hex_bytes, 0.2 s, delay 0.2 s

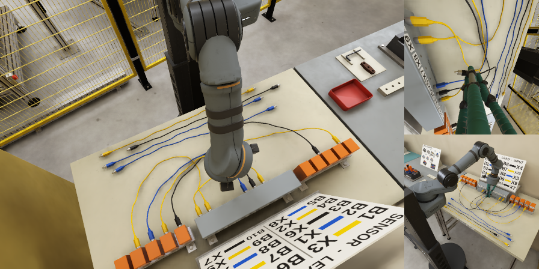R 29 710 238, -4 96 26, -92 -13 37, 19. Base. Camera 1683, -3 89 45, 100 4 0

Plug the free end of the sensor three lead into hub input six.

8847728A679B829696EC0800800800
